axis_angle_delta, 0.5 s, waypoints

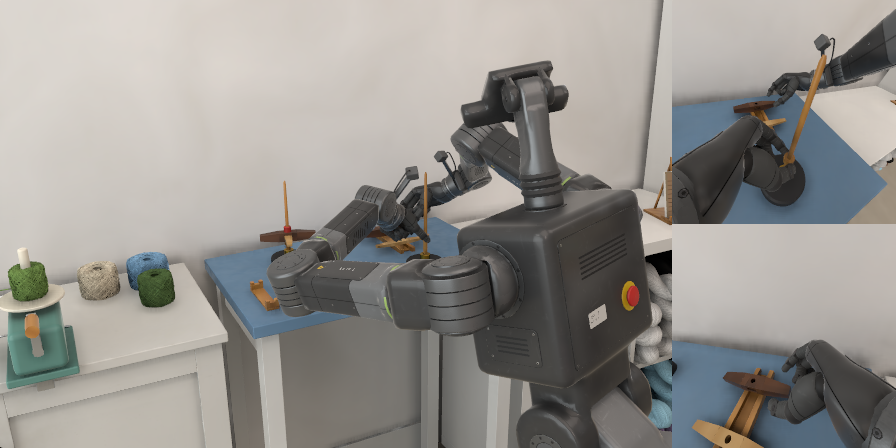R 695 -347 46, 23 66 -71, 95 -33 0, 29, tips 15 16 124, 15 77 125, 6 43 75, -10 40 66, -22 39 59. L 510 -207 79, -33 -63 -71, -88 47 -1, 4, tips 15 -33 124, 16 -61 125, 6 -43 70, -10 -40 62, -20 -38 57. Base. Camera -493 957 638, 71 -63 -32, -67 -74 -4

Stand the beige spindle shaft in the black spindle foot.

right position: 0.0 0.0 0.1; rotation: -0.94 0.26 0.24 0.1; gripper: 2.9; thumb: 0.0 0.0 0.0; middle: 0.0 0.0 0.0; ring: 0.0 0.0 0.0; little: 0.0 0.0 0.0
left position: 0.0 0.0 -2.3; rotation: -0.03 -0.99 0.14 0.2; gripper: 0.0; thumb: 0.1 -0.7 -0.2; index: 0.1 0.6 -0.2; middle: 0.0 0.0 0.0; ring: 0.0 0.0 0.0; little: 0.1 0.0 0.0
base: 0.0 0.0 0.0
